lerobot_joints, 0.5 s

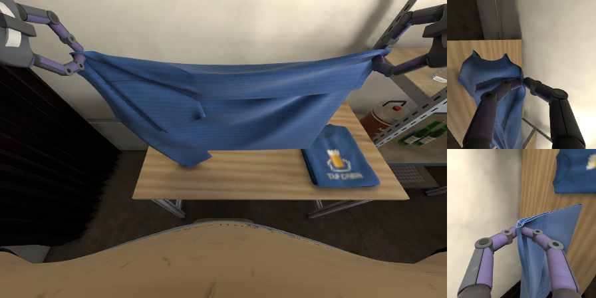R joints 155 57 -110 136 -79 0 -12, 418 -326 489, 76 0 -65, -65 0 -76, 1, tips 0 -11 144, 0 6 143. L joints 154 52 -110 137 -77 -1 -7, 419 304 490, 76 0 -65, 65 0 76, 0, tips 0 11 144, 0 -6 144. Torso joints 589. Base. Head 0 57. Camera 85 0 645, 54 0 -84, 0 -100 0
{"right_j1.pos": 154.7, "right_j2.pos": 56.9, "right_j3.pos": -110.4, "right_j4.pos": 136.2, "right_j5.pos": -78.8, "right_j6.pos": -0.2, "right_j7.pos": -12.0, "right_grip.pos": 1, "right_thumb_x.pos": 0.0, "right_thumb_y.pos": -10.8, "right_thumb_z.pos": 144.4, "right_index_x.pos": 0.0, "right_index_y.pos": 6.5, "right_index_z.pos": 143.1, "left_j1.pos": 154.5, "left_j2.pos": 52.2, "left_j3.pos": -110.4, "left_j4.pos": 136.9, "left_j5.pos": -77.3, "left_j6.pos": -0.7, "left_j7.pos": -6.8, "left_grip.pos": 0, "left_thumb_x.pos": 0.0, "left_thumb_y.pos": 10.6, "left_thumb_z.pos": 144.5, "left_index_x.pos": 0.0, "left_index_y.pos": -5.9, "left_index_z.pos": 144.0, "t1.pos": 589.4, "forward.pos": 0.0, "left.pos": 0.0, "turn_left.pos": 0.0, "pan.pos": 0.0, "tilt.pos": 57.3}

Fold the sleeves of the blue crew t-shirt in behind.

{"right_j1.pos": 148.2, "right_j2.pos": 55.7, "right_j3.pos": -114.3, "right_j4.pos": 131.9, "right_j5.pos": -73.7, "right_j6.pos": -8.2, "right_j7.pos": -15.7, "right_grip.pos": 0, "right_thumb_x.pos": 0.0, "right_thumb_y.pos": 9.9, "right_thumb_z.pos": 133.5, "right_index_x.pos": 0.0, "right_index_y.pos": -21.4, "right_index_z.pos": 125.7, "left_j1.pos": 147.8, "left_j2.pos": 51.0, "left_j3.pos": -114.0, "left_j4.pos": 132.3, "left_j5.pos": -73.2, "left_j6.pos": -8.3, "left_j7.pos": -11.0, "left_grip.pos": 0, "left_thumb_x.pos": 0.0, "left_thumb_y.pos": -10.4, "left_thumb_z.pos": 133.0, "left_index_x.pos": 0.0, "left_index_y.pos": 22.4, "left_index_z.pos": 125.7, "t1.pos": 589.9, "forward.pos": 0.0, "left.pos": 0.0, "turn_left.pos": 0.0, "pan.pos": 0.0, "tilt.pos": 57.3}
